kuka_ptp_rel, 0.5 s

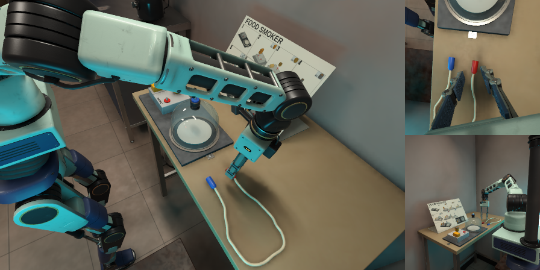R joints 65 66 49 68 142 -74 -131, 485 -359 70, -7 19 -98, 93 37 1, 42. Torso joints 438. Base. Camera 204 -604 586, 37 56 -74, 86 -51 4

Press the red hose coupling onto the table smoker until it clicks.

PTP_REL {A1 -0.95, A2 3.02, A3 -1.02, A4 1.57, A5 -1.98, A6 3.97, A7 1.01}
